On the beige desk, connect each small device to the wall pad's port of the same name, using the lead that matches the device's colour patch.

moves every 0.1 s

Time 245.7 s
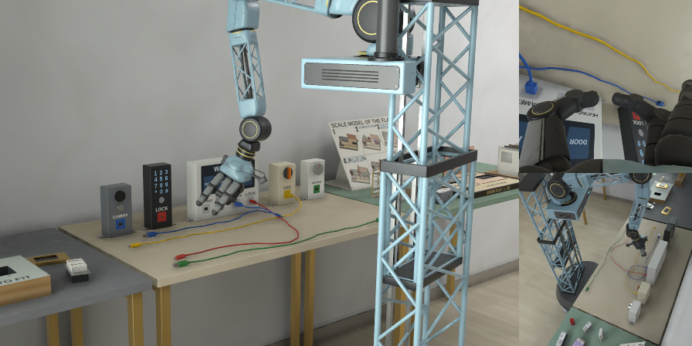C511 R471643824462592510461494408020t500477658i530625657m500521660r470625657e490464828

R465500464500483501500
R464500465499483501500e490500485
R464500467499482501500
R465500469499482501500
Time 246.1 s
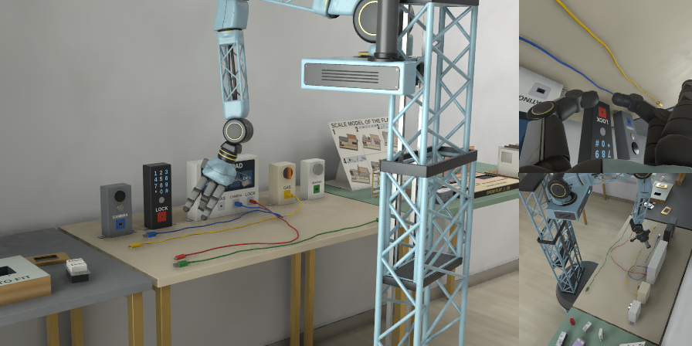C511 R458643811460592501483493402020t500477658i530625657m500521660r470625657e484464819

R465499467499482501500
R465499467499482501500
R464500467499482502500
R464500467500483502500e495506494
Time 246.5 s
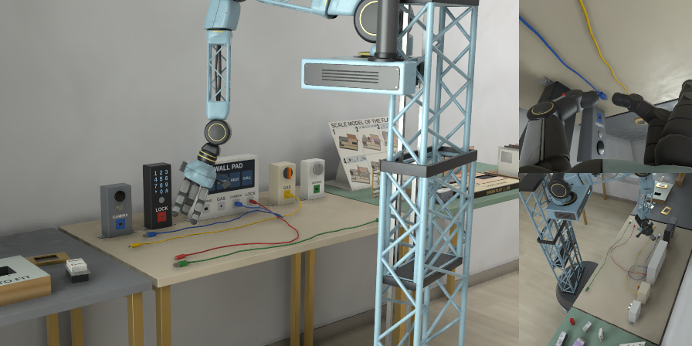C511 R440643794460591488513493401020t500477658i530625657m500521660r470625657e481466814

R464500465500483501500e496510497
R464501464499483501500e496511498
R465502464499483501500e497513500
R465502464499484501500
